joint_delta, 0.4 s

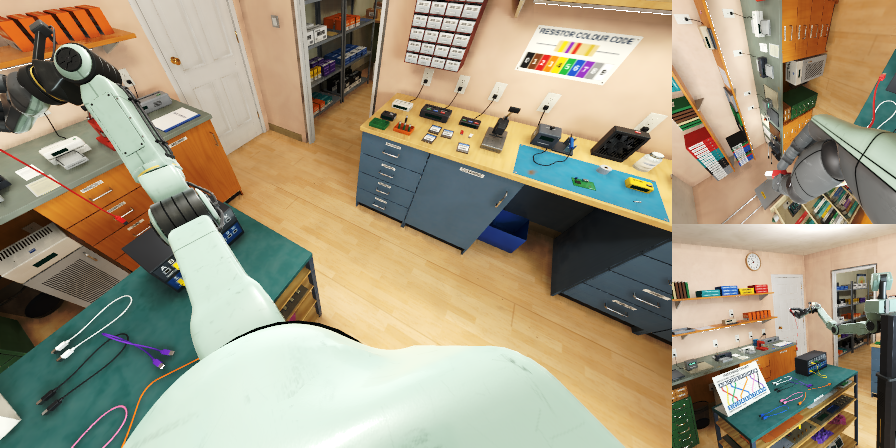R joints -9 73 54 68 -79 107, 825 368 1516, -5 91 40, 43 38 -82, 0, tips 19 43 149, 22 70 150, 8 54 78, -13 51 69. Torso joints 703. Base. Head -31 52. Camera 95 -39 1676, 53 -32 -79, -51 -86 0

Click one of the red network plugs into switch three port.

R498499503498501503500t502506499i501494499m500500500r500500500 B500500462
